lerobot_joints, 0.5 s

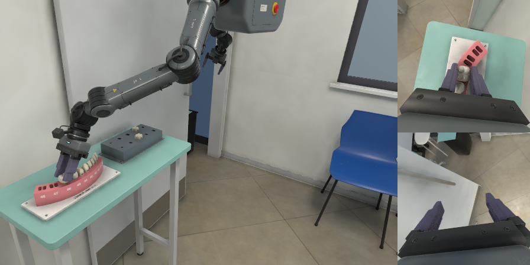R joints 85 35 -126 132 -84 -58 76, 360 -243 253, 51 -19 -84, -77 -54 -35, 94. L joints -30 37 38 66 -24 -49 -82, 119 809 88, -9 51 -85, 98 18 0, 30. Torso joints 687. Base. Camera -683 1121 618, 57 -70 -42, -76 -65 6
{"right_j1.pos": 84.8, "right_j2.pos": 35.5, "right_j3.pos": -126.2, "right_j4.pos": 132.2, "right_j5.pos": -83.6, "right_j6.pos": -58.0, "right_j7.pos": 76.5, "right_grip.pos": 100, "left_j1.pos": -30.3, "left_j2.pos": 36.9, "left_j3.pos": 38.0, "left_j4.pos": 65.8, "left_j5.pos": -23.7, "left_j6.pos": -49.0, "left_j7.pos": -81.9, "left_grip.pos": 32, "t1.pos": 686.9, "forward.pos": 0.0, "left.pos": 0.0, "turn_left.pos": 0.0}

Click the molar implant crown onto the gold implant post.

{"right_j1.pos": 84.9, "right_j2.pos": 35.6, "right_j3.pos": -126.2, "right_j4.pos": 132.3, "right_j5.pos": -83.5, "right_j6.pos": -58.0, "right_j7.pos": 76.3, "right_grip.pos": 100, "left_j1.pos": -29.4, "left_j2.pos": 37.1, "left_j3.pos": 36.2, "left_j4.pos": 64.0, "left_j5.pos": -22.3, "left_j6.pos": -48.1, "left_j7.pos": -82.2, "left_grip.pos": 1, "t1.pos": 686.6, "forward.pos": 0.0, "left.pos": 0.1, "turn_left.pos": 0.0}
